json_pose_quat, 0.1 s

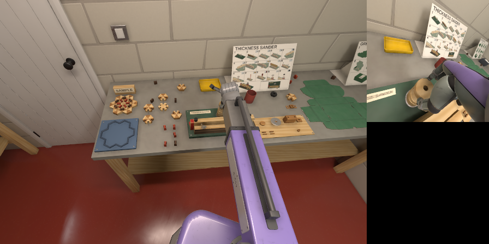R 730 197 127, 3 15 -99, 94 -35 -2, 25, tips 15 14 122, 16 75 123, 7 32 69, -8 28 65, -17 31 57. Base. Camera 27 197 828, 57 20 -80, 33 -94 0
{"arm": {"position": [0.730, 0.197, 0.127], "rotation": [0.053, -0.820, -0.567, -0.054], "gripper": 0.025, "thumb": [0.015, 0.014, 0.122], "index": [0.016, 0.075, 0.123], "middle": [0.007, 0.032, 0.069], "ring": [-0.008, 0.028, 0.065], "little": [-0.017, 0.031, 0.057]}, "base": [0.000, 0.000, 0.000]}

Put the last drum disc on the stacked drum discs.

{"arm": {"position": [0.730, 0.196, 0.116], "gripper": 0.010, "thumb": [0.016, 0.031, 0.119], "index": [0.018, 0.055, 0.120], "middle": [0.007, 0.032, 0.070], "ring": [-0.008, 0.028, 0.063], "little": [-0.016, 0.030, 0.058]}}
